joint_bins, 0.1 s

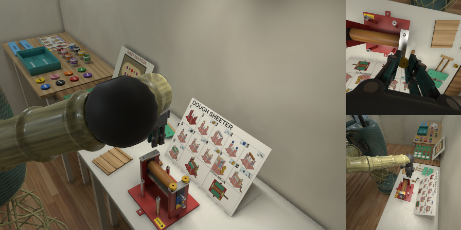R joints 126 37 50 117 -71 -64 -120, 646 -133 226, 0 0 -100, -10 100 0, 21. Torso joints 716. Base. Camera 341 -882 913, 36 73 -58, 91 -42 3

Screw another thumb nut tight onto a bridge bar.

127 128 127 129 126 130 129 22 128 128 128 128
